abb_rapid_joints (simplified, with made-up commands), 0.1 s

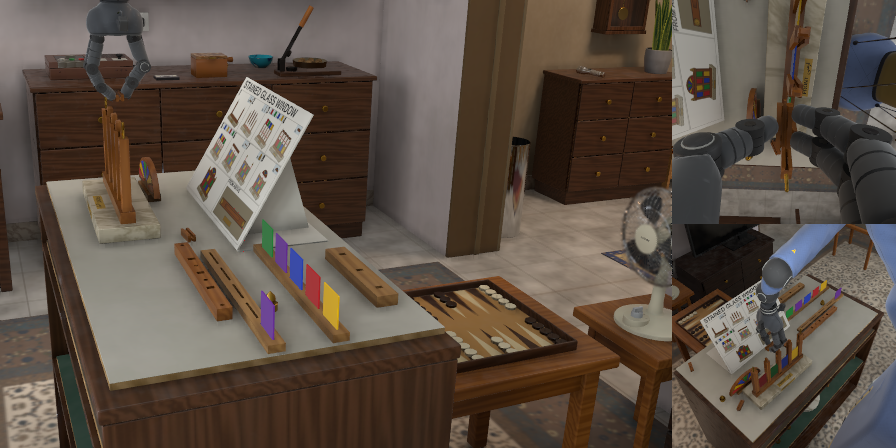R joints 126 21 -110 124 -66 24 12, 572 4 280, -1 0 -100, -100 -2 1, 12, tips 0 -17 176, 15 17 178, -15 17 178. Torso joints 686. Base. Camera 349 -1748 610, 36 87 -34, 93 -37 4
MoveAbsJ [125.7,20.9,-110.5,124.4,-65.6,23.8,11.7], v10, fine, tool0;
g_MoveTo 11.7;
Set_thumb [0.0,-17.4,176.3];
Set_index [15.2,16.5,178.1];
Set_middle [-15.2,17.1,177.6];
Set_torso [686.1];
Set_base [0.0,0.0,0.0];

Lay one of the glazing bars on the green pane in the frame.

MoveAbsJ [125.0,20.4,-110.0,125.3,-65.2,23.4,14.2], v150, fine, tool0;
g_MoveTo 0.0;
Set_thumb [0.0,-10.6,173.9];
Set_index [15.2,10.6,175.3];
Set_middle [-15.2,12.5,176.0];
